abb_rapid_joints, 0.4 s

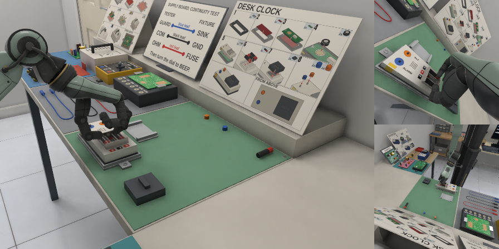R joints -73 -15 139 -21 -87 5, 253 315 56, 23 -10 -97, 54 84 5, 13, tips 22 34 129, 23 79 131, 8 53 89, -13 48 79. Torso joints 661. Base. Camera 712 -220 439, -38 80 -45, 90 43 0
MoveAbsJ [-72.9,-15.3,138.9,-21.3,-87.0,5.5], vmax, fine, tool0;
g_MoveTo 13.4;
Set_thumb [22.2,33.6,128.5];
Set_index [23.0,79.3,130.9];
Set_middle [8.1,52.9,88.5];
Set_ring [-13.4,48.0,79.5];
Set_torso [660.8];
Set_base [0.0,0.0,0.0];

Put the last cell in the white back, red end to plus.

MoveAbsJ [-68.6,-6.6,132.6,-24.6,-91.9,12.1], vmax, fine, tool0;
g_MoveTo 14.7;
Set_thumb [21.9,32.7,128.6];
Set_index [22.5,80.2,130.8];
Set_middle [8.1,53.0,89.5];
Set_ring [-13.4,48.0,79.8];
Set_base [0.1,0.0,0.0];
